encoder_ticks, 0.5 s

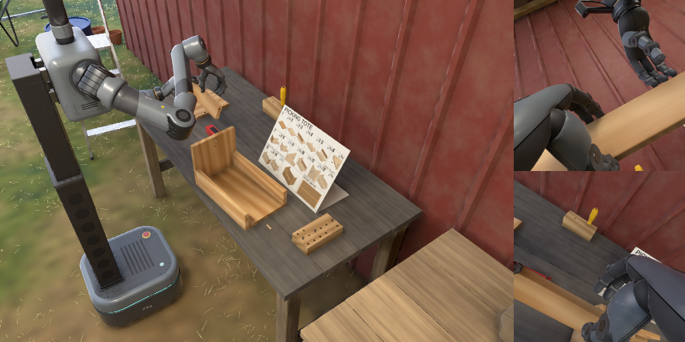R joints 43 47 -40 122 49 -99 69, 528 -103 1169, -24 8 -97, 97 -6 -25, 45, tips 17 16 124, 26 78 124, 6 78 124, -15 79 121. L joints 14 44 -64 107 -86 -59 124, 506 38 1111, 89 -23 -40, -41 0 -91, 57, tips 17 -9 124, 27 -82 125, 6 -82 124, -16 -82 121. Torso joints 837. Base. Camera -92 -1528 2048, 38 65 -66, 85 -52 -1
2538,2586,1592,3442,2606,926,2829,45,17,16,124,26,78,124,6,78,124,-15,79,121,2202,2545,1324,3261,1071,1375,3464,57,17,-9,124,27,-82,125,6,-82,124,-16,-82,121,837,0,0,2048

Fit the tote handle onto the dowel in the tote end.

2536,2588,1592,3447,2602,926,2831,45,17,16,124,26,78,124,6,78,125,-16,79,121,2264,2484,1282,3160,943,1362,3523,42,24,-66,103,24,-49,116,6,-64,120,-16,-74,120,837,0,0,2048
